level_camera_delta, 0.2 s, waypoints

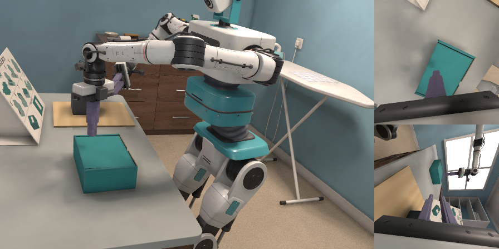R -267 489 1564, -9 22 -97, -25 -95 -19, 24. L -243 485 1065, 0 100 0, 56 0 83, 0. Base. Camera 625, 5 37 93, 99 -14 0

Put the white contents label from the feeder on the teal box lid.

R510498545498518504505 L500500500500500500501 B500500500
